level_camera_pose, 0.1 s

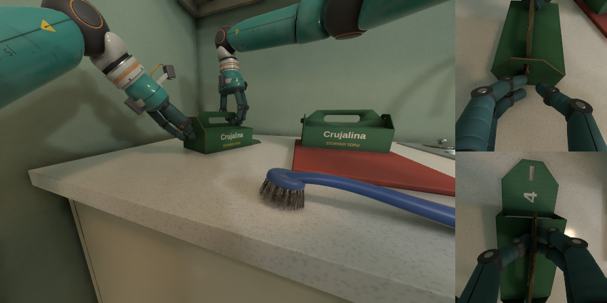R 19 27 500, 9 99 -6, 77 -11 -63, 0, tips 0 -6 144, 12 11 146, -12 8 143. L -102 48 374, 48 72 49, 71 1 -70, 12, tips 0 15 145, 12 -14 146, -12 -14 146. Base. Head -31 14. Camera 102, 0 25 97, 100 0 0
R505507375509599494577489437000t500500500i500500500m500500500 L475512343548572549571501430012t500500500i500500500m500500500 B500500500 E500500

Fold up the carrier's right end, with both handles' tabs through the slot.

R504502375508599493578489438000t500519490i500484494m500476484 L473512339547572551573500432013i500498501 E501500
